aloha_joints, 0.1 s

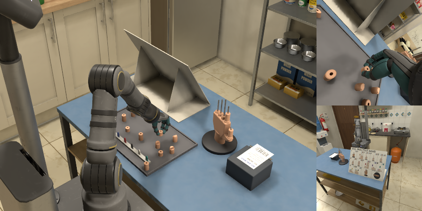R joints -46 27 -13 118 -72 16 103, 461 214 56, 0 0 -100, 100 0 0, 11, tips 13 27 105, 20 51 106, 6 50 106. Torso joints 575. Base. Camera -356 -737 1111, 52 61 -59, 76 -65 0
[-0.803, 0.470, -0.228, 2.053, -1.249, 0.275, 1.796, 0.14, 0.013, 0.027, 0.105, 0.020, 0.051, 0.106, 0.006, 0.050, 0.106, 0.575, 0.000, 0.000, 0.000]

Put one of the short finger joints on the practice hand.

[-0.665, 0.359, -0.111, 2.032, -1.017, 0.368, 1.501, 0.00, 0.013, 0.033, 0.103, 0.019, 0.047, 0.104, 0.006, 0.046, 0.105, 0.575, 0.000, 0.000, 0.000]
